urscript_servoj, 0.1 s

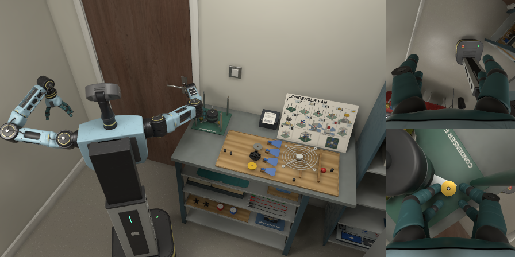R joints 74 60 -88 60 -102 99 66, 440 -524 37, -38 -18 -91, -42 91 0, 30, tips 18 -24 131, 19 22 131, -19 23 131, -19 -22 131. L joints 129 80 -94 121 -65 115 -43, 338 321 314, 0 0 -100, 0 -100 0, 112, tips 19 66 131, 19 -66 131, -19 -66 131, -19 66 131. Torso joints 733. Base. Camera -1145 -245 1457, 72 -10 -69, -18 -98 -4
servoj([1.3001, 1.0419, -1.5275, 1.0520, -1.7741, 1.7346, 1.1517]) # right
rq_move(186) # right
set_thumb([0.018, -0.024, 0.131]) # right
set_index([0.019, 0.022, 0.131]) # right
set_middle([-0.019, 0.023, 0.131]) # right
set_ring([-0.019, -0.022, 0.131]) # right
servoj([2.2440, 1.3954, -1.6423, 2.1160, -1.1384, 2.0029, -0.7585]) # left
rq_move(0) # left
set_thumb([0.019, 0.066, 0.131]) # left
set_index([0.019, -0.066, 0.131]) # left
set_middle([-0.019, -0.066, 0.131]) # left
set_ring([-0.019, 0.066, 0.131]) # left
set_torso([0.733])
set_base([0.000, 0.000, 0.0000])

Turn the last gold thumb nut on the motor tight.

servoj([1.3094, 0.9689, -1.5263, 0.9646, -1.7798, 1.7415, 1.1386]) # right
rq_move(192) # right
set_thumb([0.018, -0.022, 0.131]) # right
set_index([0.019, 0.023, 0.131]) # right
servoj([2.2420, 1.3923, -1.6441, 2.1121, -1.1405, 2.0013, -0.7603]) # left
